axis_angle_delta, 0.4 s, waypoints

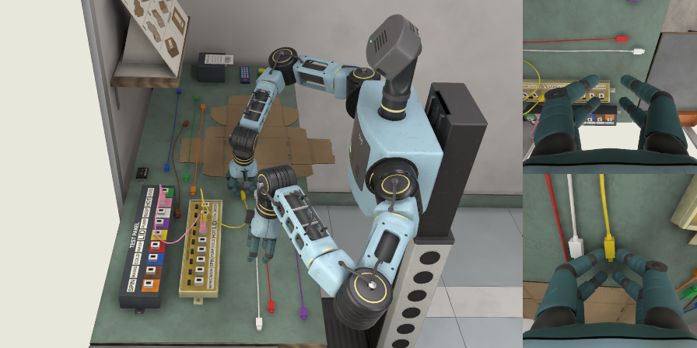R 412 -185 19, 2 -17 -99, 99 13 0, 10, tips 19 -12 131, 19 14 131, -19 12 130, -19 -12 130. L 376 230 183, 15 0 -99, 1 100 0, 28, tips 18 22 131, 19 -22 131, -19 -22 131, -19 22 131. Base. Camera 428 1132 1173, -4 -77 -64, -100 3 4

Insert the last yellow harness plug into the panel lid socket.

right position: -0.1 -0.1 1.3; rotation: -0.54 0.80 0.27 0.2; gripper: 0.0; thumb: 0.0 1.7 -0.9; index: 0.0 -2.9 -1.6; middle: 0.0 -2.6 -1.4; ring: 0.0 2.5 -1.4
left position: 0.0 0.0 0.0; gripper: 2.7; thumb: 0.0 -0.1 0.0; index: 0.0 0.0 0.0; middle: 0.0 0.0 0.0; ring: 0.0 0.0 0.0
base: 0.0 0.0 0.0
